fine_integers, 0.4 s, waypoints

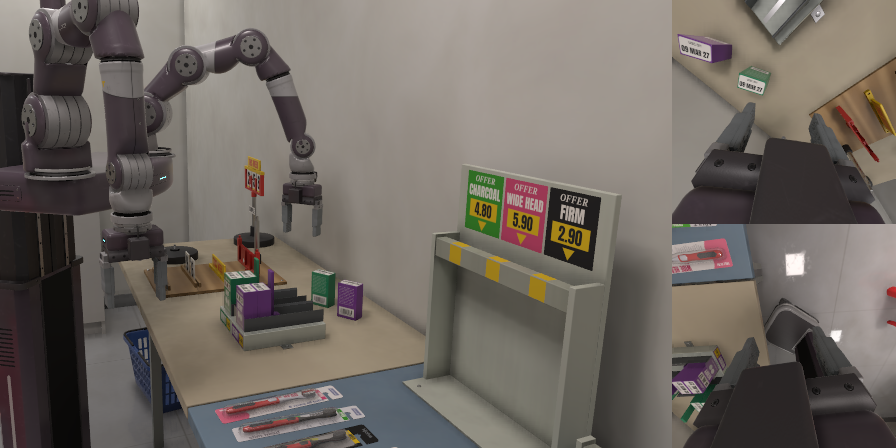R 280 -318 197, 0 1 -100, -74 -67 0, 79. L 442 284 198, 1 0 -100, -96 28 0, 79. Base. Camera 808 -1296 570, -17 96 -21, 98 18 3
28004,-31804,19709,-28661,12699,84,7852,44150,28449,19756,-18795,25116,-37,7866,0,0,0

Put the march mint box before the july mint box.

28002,-31848,19683,-28652,12695,100,7852,44166,28467,19752,-18795,25079,-104,7866,368,2402,-1341
